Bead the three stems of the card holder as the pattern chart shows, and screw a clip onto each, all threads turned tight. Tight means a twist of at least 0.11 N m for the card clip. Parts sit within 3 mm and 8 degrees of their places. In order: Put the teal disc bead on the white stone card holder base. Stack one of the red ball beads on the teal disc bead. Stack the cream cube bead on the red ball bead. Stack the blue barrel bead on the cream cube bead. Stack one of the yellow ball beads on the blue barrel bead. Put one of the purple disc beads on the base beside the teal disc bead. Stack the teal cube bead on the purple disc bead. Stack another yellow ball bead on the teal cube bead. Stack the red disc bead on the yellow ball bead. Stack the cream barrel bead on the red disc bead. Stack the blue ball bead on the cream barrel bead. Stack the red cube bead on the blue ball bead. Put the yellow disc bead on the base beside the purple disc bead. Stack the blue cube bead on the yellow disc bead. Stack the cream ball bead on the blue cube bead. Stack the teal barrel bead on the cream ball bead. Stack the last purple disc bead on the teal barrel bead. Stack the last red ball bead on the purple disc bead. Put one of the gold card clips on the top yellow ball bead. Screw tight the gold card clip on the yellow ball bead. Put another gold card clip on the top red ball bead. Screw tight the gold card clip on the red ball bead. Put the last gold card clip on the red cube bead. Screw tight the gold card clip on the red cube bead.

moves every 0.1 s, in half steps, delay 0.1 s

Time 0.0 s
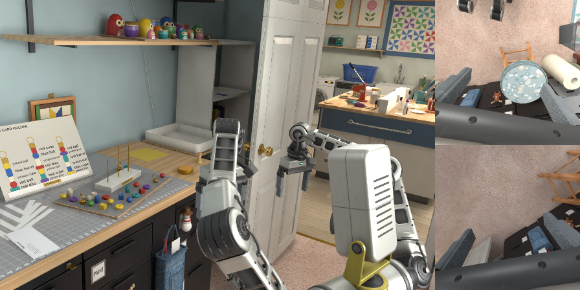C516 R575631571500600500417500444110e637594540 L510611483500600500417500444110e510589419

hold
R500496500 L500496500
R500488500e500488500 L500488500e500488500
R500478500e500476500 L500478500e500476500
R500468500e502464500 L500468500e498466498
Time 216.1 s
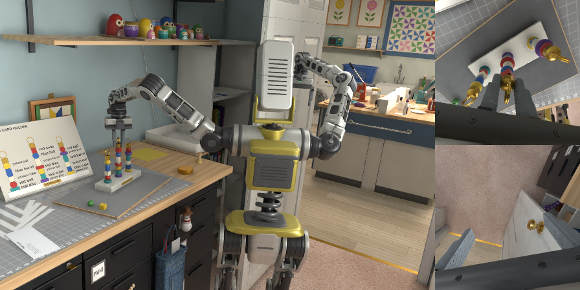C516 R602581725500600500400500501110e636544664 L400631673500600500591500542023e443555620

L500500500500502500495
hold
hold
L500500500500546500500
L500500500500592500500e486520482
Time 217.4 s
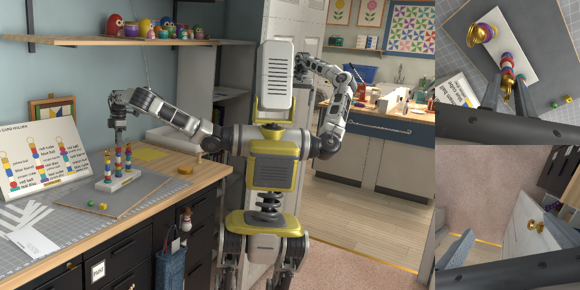C516 R602581725500600500400500501110e636544664 L400631673500600500531500405023e437566612

L498500500500614500500
L498500502500614500500
L500500502500614500500
L500500502500614500500e495516495
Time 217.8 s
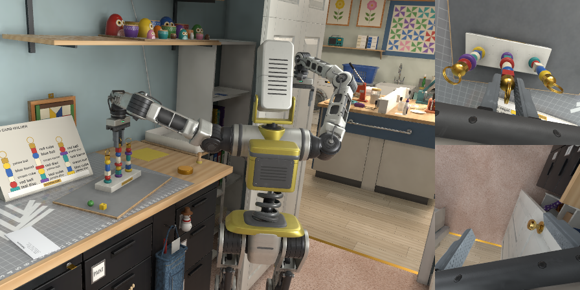C516 R603581725500600500400500501110e636544664 L400631673500600500450500413023e435571610

L500500502500614500500
L500500502500614500500
L500500502500614498500
L500500502500614498500
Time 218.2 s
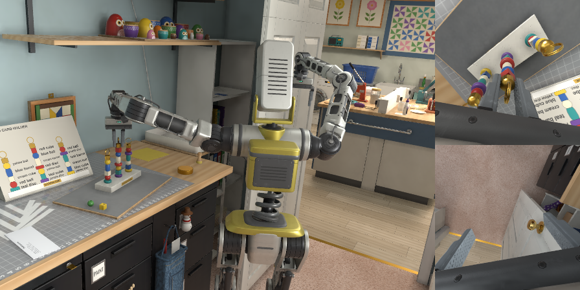C516 R602580725500600500400500501110e636544664 L400631673500600500402500479023e433575609

L500500502502614500500
L500500502502614500500
L500500502500614500500
L500500502500614500500e498506502
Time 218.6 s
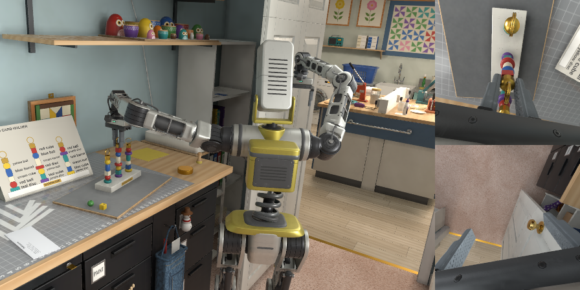C516 R602580725500600500400500501110e636544664 L400631673500600500418500558023e432578609

L502500502500614498500
L502500502500614498500
L502500502500614500500
L502500502500614500500
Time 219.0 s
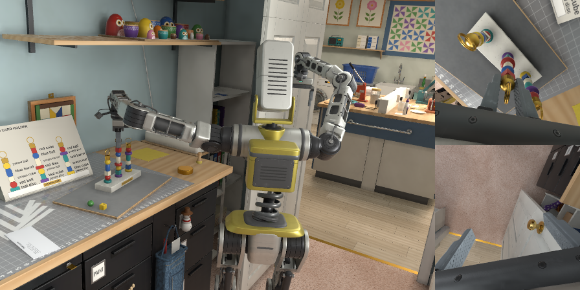C516 R602580725500600500400500501110e636544664 L400631673500600500488500599023e432580609

L502500502500614498500
L502500500500608498513
L502500500500568500500
L500500500500526500500
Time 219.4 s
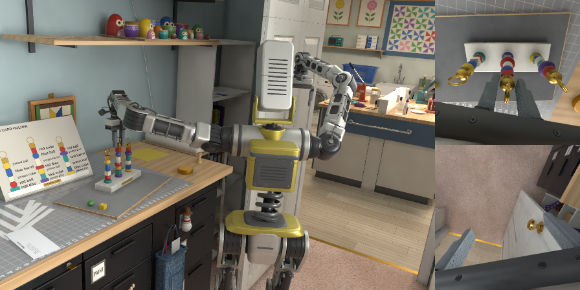C516 R602581725500600500400500501110e636544664 L400631673500600500561500579036e431582609

hold
L500500500500492500500
L500500500500452500500
L500500500500410500500
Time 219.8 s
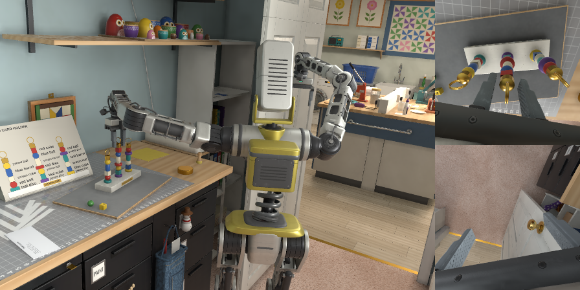C516 R602581725500600500400500501110e636544664 L400631673500600500564500577036e431583609

L500500500500390500500
L500500500500388500500
L500500500500386500500e504484501
L500500500500386500500
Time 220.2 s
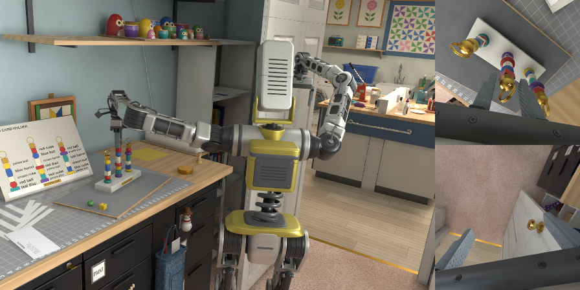C516 R602581725500600500400500501110e636544664 L400631673500600500486500599036e432581609

L500500500500386500500
L500500500500386500500
L500500500500386500500
L500500500500386500500
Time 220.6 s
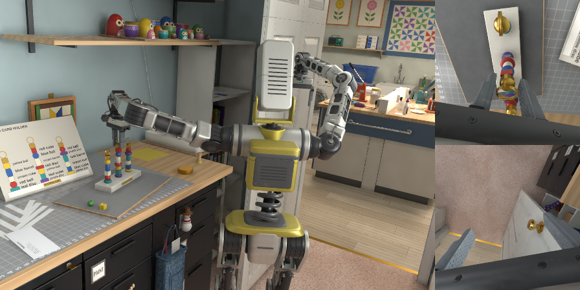C516 R602581725500600500400500501110e636544664 L400631673500600500417500556036e432579609

L500500500500386500500
L500500500500386500500e506482503
L500500500500386500500
L500500500500386500500
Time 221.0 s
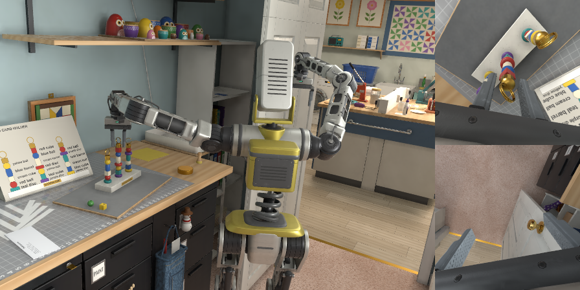C516 R602581725500600500400500501110e636544664 L400631673500600500403500476036e433576609

L500498500500386500500
L500500500500386500500e507478507
L500500500500386500500
L500500500500386500500
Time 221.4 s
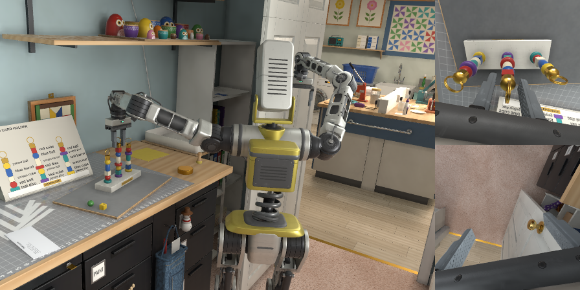C516 R602581725500600500400500501110e636544664 L400631673500600500452500412036e434572610

L500500500500386500500
L500500500500386500500e511476509
L500498500500386500500
L500500500500386500500
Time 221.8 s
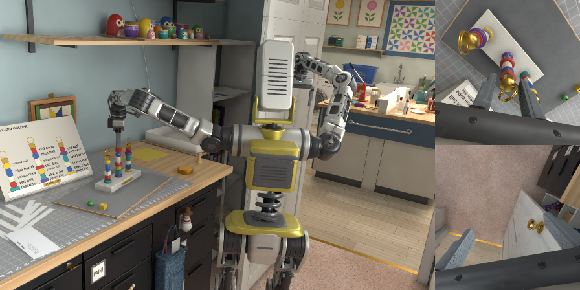C516 R602581725500600500400500501110e636544664 L400631673500600500533500406036e436567612

L500500500502386500500e513472512
L500500500500386500500
L500500500500386500500
L500500500500386500500
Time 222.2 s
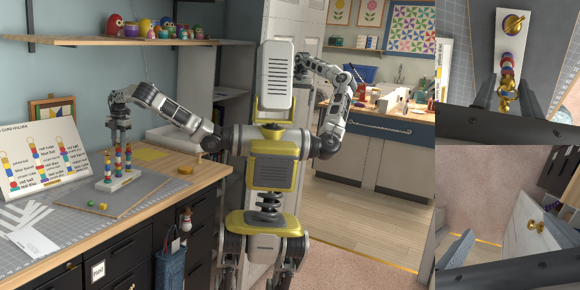C516 R602580725500600500400500501110e636544664 L400631673500600500588500452036e439562615

L500500500500386500500e520470521
L500498500500394500500
L500500500500432500500
L500500500500474500500
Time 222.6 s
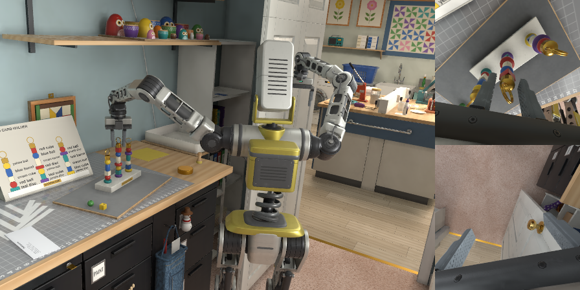C516 R602581725500600500400500501110e636544664 L400631673500600500595500531036e442556619

hold
L500500500500500500482
hold
hold
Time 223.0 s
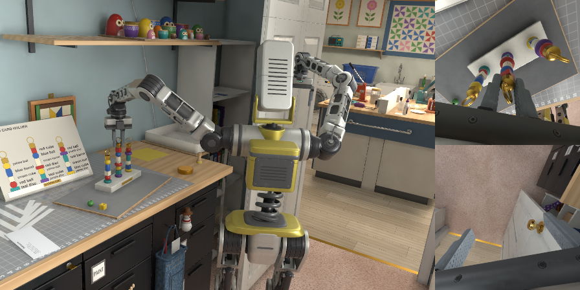C516 R602581725500600500400500501110e636544664 L400631673500600500591500542022e443556619

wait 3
L500500500500548500500
L500500500500594500500
L500500500500612500500e485524478
L500500500502612500500
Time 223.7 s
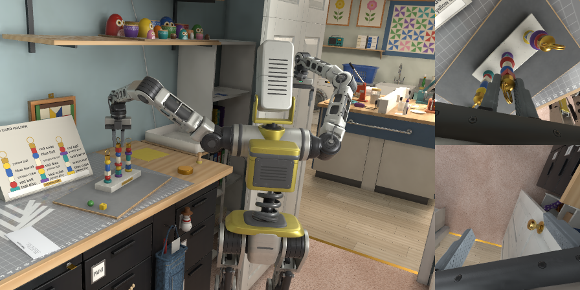C516 R602581725500600500400500501110e636544664 L400631673500600500599500510022e441558617

L500500500502614500500
L500500500500614500500
L500500500500614500500e489524489
L500500500500614500500
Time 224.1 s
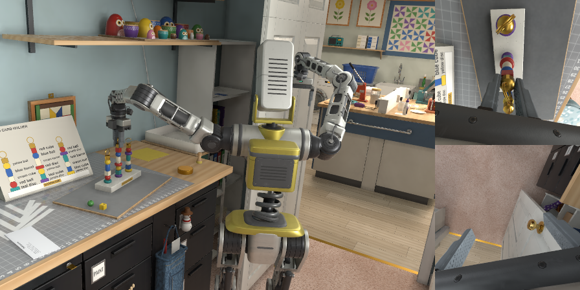C516 R602581725500600500400500501110e636544664 L400631673500600500575500433022e438564613

L498500500500614500500
L498500500500614500500
L498500500500614500500
L498500502500614500500e493518495
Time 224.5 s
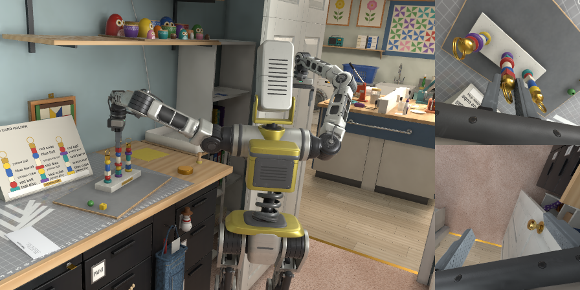C516 R603581725500600500400500501110e636544664 L400631673500600500511500401022e436569611

L500500502500614500500
L500500502500614500500
L500500502500614500500
L500500502500614500500
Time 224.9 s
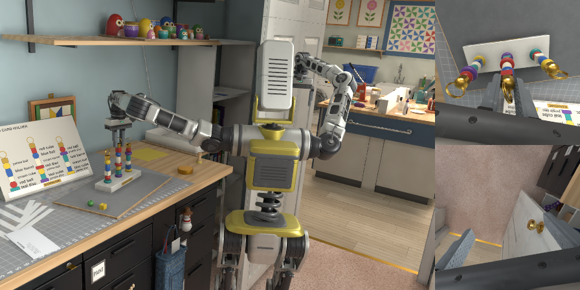C516 R602580725500600500400500501110e636544664 L400631673500600500426500432022e434573609

L500500502500614500500
L500500502500614498500
L500500502500614498500
L500500502500614498500e498508500
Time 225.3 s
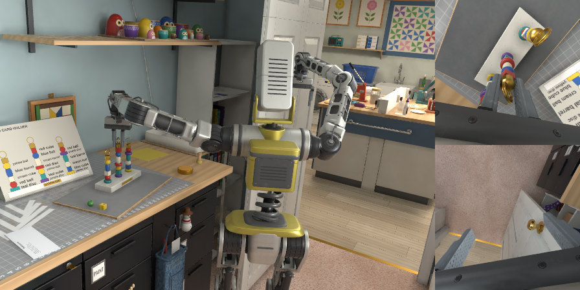C516 R602580725500600500400500501110e636544664 L400631673500600500400500509022e433577609

L500500502502614500500
L502500502502614500500
L502500502500614500500
L502500502500616500500
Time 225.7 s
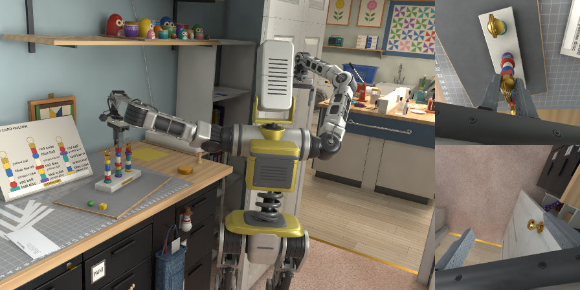C516 R602581725500600500400500501110e636544664 L400631673500600500432500573022e432579609

L502500502500616498500
L502500502500614498500
L502500500500614500500
L502500500500606500513
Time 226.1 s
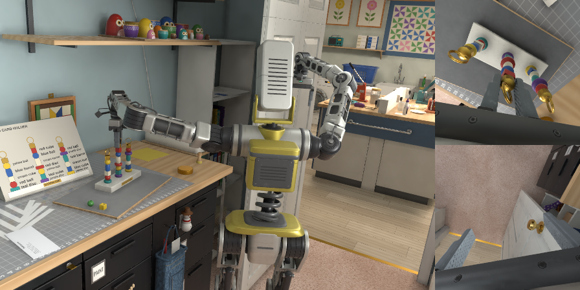C516 R602581725500600500400500501110e636544664 L400631673500600500519500598022e431582609

L502500500500568500500
L500500500500526500500
hold
L500500500500492500500
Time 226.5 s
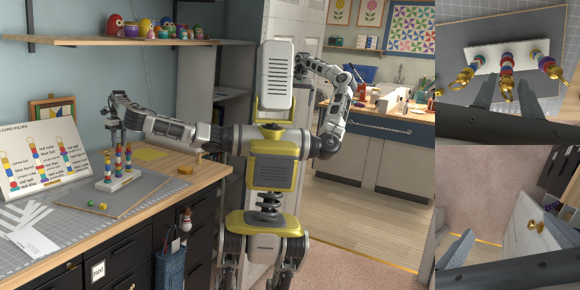C516 R603581725500600500400500501110e636544664 L400631673500600500565500576035e431583609

L500500500500456500500
L500500500500418500500
L500500500500398500500
L500500500500396500500
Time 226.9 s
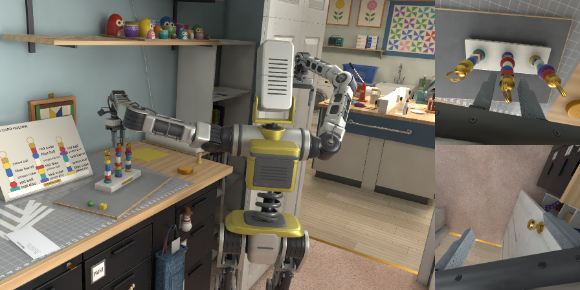C516 R602581725500600500400500501110e636544664 L400631673500600500548500588035e431583609

L500500500500396500500e504486501
L500500500500394500500
L500500500500394500500
L498500500500394500500
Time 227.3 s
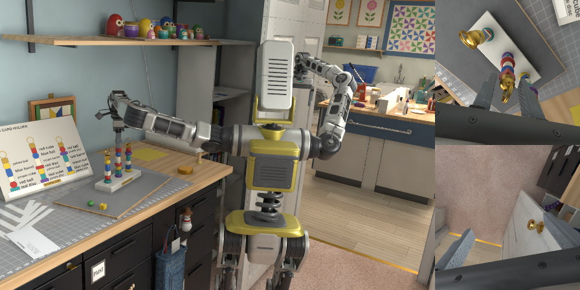C516 R602581725500600500400500501110e636544664 L400631673500600500474500597035e432580609

L500500500500394500500
L500500500500396500500
L500500500500396500500
L500500500500394500500
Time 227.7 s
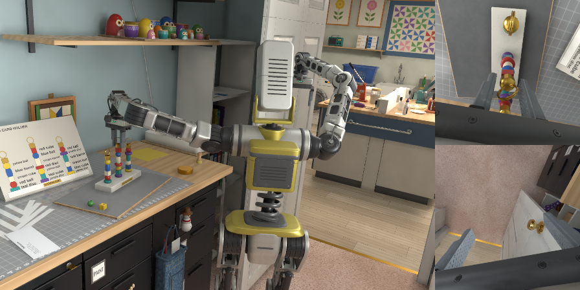C516 R602581725500600500400500501110e636544664 L400631673500600500409500542035e432578609

L500500500500394500500e506482503
L500500500500396500500
L500500500500396500500
L500500500500394500500
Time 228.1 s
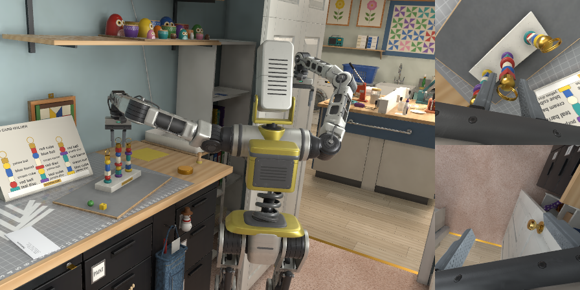C516 R602581725500600500400500501110e636544664 L400631673500600500406500467035e433575609

L500500500500394500500
L500500500500394500500e507478505
L500500500500396500500
L500498500500396500500
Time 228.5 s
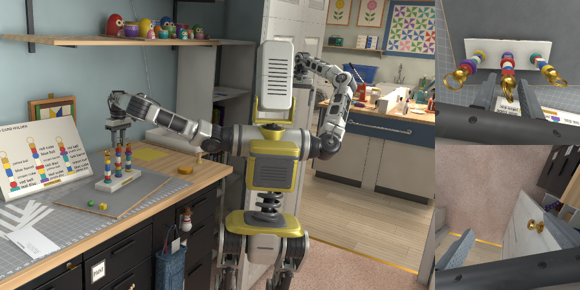C516 R602580725500600500400500501110e636544664 L400632673500600500455500411035e434572610

L502500500500394500500
L500500500500394500500
L500500500500396500500e513474510
L498500500500402500500
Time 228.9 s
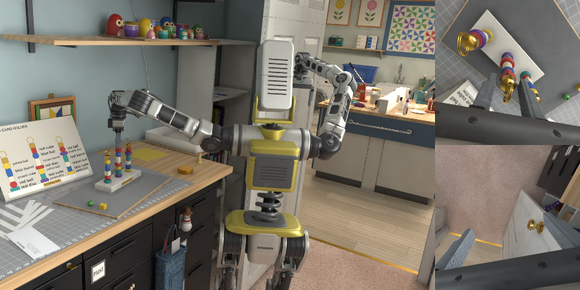C516 R602581725500600500400500501110e636544664 L400631673500600500530500405035e436568611

L500500500500438500500
L500500500502476500500
hold
L500500500500500500483
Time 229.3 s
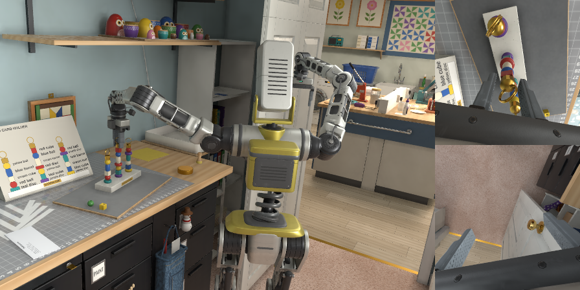C516 R602581725500600500400500501110e636544664 L400632673500600500570500429035e438565613

L500500500
hold
hold
L500500500500500500495
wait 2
L500500500500544500500
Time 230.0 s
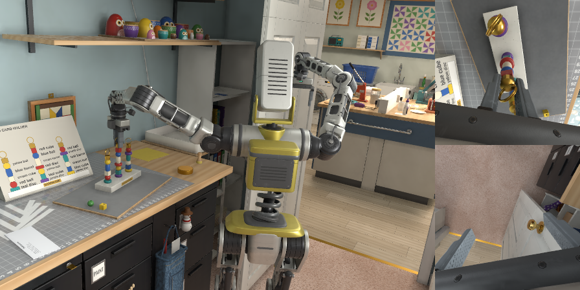C516 R602581725500600500400500501110e636544664 L400631673500600500570500429022e438565613

L500500500500590500500
L500500500500608500500
L500500500500608500500e491520493
L500500500500608500500
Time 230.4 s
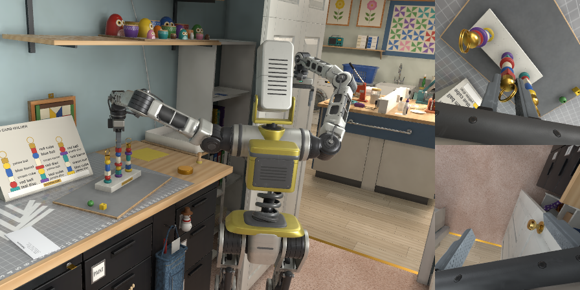C516 R602581725500600500400500501110e636544664 L400631673500600500526500404022e436568611

L500500500500608500500
L500500502500608500500
L500500502500608500500
L500500502500610500500e496512498
